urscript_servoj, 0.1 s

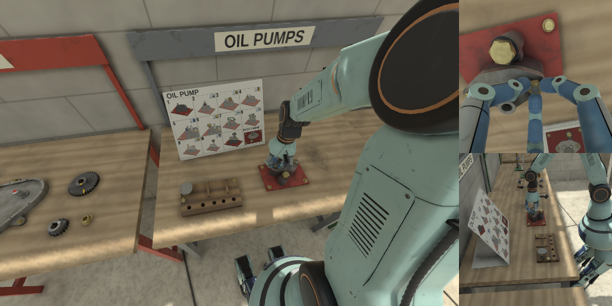R joints 13 9 123 3 39 -59, 358 -83 82, 0 0 -100, 72 69 0, 13, tips 0 -16 146, 13 7 145, -12 6 145. Torso joints 243. Base. Camera 47 191 633, 59 -16 -79, -25 -97 0
servoj([0.2194, 0.1618, 2.1462, 0.0538, 0.6738, -1.0265])
rq_move(232)
set_thumb([0.000, -0.016, 0.146])
set_index([0.013, 0.007, 0.145])
set_middle([-0.012, 0.006, 0.145])
set_torso([0.243])
set_base([0.000, 0.000, 0.0000])

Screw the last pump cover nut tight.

servoj([0.2188, 0.1620, 2.1458, 0.0528, 0.6748, -0.5889])
rq_move(255)
set_thumb([0.000, -0.009, 0.143])
set_index([0.004, 0.003, 0.140])
set_middle([-0.004, 0.002, 0.141])
